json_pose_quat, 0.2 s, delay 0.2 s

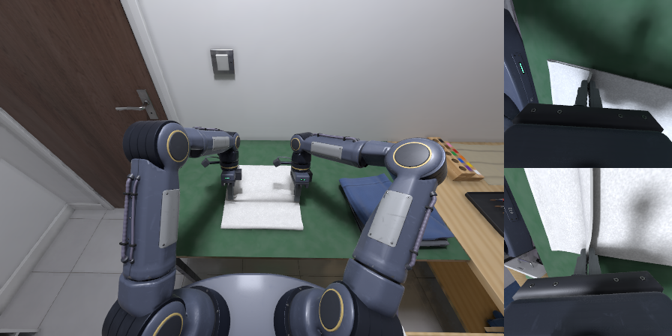R 444 -177 833, -44 1 -90, 90 -3 -44, 3. L 452 83 833, -43 0 -90, 90 -3 -43, 3. Base. Head 0 49. Camera 52 -1 1462, 66 0 -75, 0 -100 0
{"right": {"position": [0.444, -0.177, 0.833], "rotation": [0.158, -0.701, -0.678, 0.158], "gripper": 0.003}, "left": {"position": [0.452, 0.083, 0.833], "rotation": [0.155, -0.699, -0.680, 0.160], "gripper": 0.003}, "base": [0.000, 0.000, 0.000], "head": [0.000, 0.851]}

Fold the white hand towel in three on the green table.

{"right": {"position": [0.448, -0.178, 0.833], "rotation": [0.152, -0.702, -0.678, 0.156], "gripper": 0.019}, "left": {"position": [0.456, 0.083, 0.832], "rotation": [0.151, -0.700, -0.681, 0.155], "gripper": 0.024}}
